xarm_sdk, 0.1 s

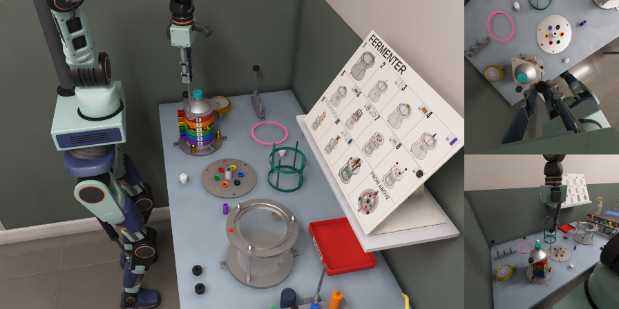R 329 3 350, 0 0 -100, -35 -94 0, 25. Base. Camera 235 -1204 1065, 15 73 -67, 98 -20 0
arm.set_servo_cartesian([328.8, 3.1, 349.6, -180.0, 0.1, -20.5])
arm.set_gripper_position(155)
base.move(0.0, 0.0, 0.0)

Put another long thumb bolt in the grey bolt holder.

arm.set_servo_cartesian([342.6, 5.4, 388.6, -180.2, 0.4, -20.5])
arm.set_gripper_position(0)
